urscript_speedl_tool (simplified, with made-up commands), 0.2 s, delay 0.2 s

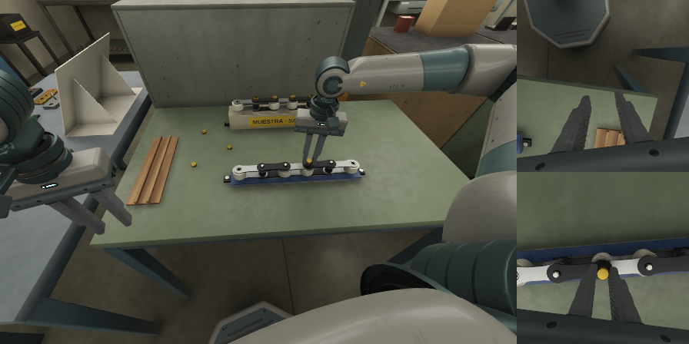R 164 455 450, 0 100 0, -99 0 16, 19. L -291 367 186, 0 100 0, -93 0 -36, 38. Camera 534, 0 75 66, 100 0 0

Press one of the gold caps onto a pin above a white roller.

right: speedl(in_tool([-0.003, -0.002, 0.026, 0.00, 0.00, 0.00]), a=5)
right: rq_move(236)
left: speedl(in_tool([0.000, 0.000, 0.000, 0.00, 0.00, 0.00]), a=5)
left: rq_move(178)
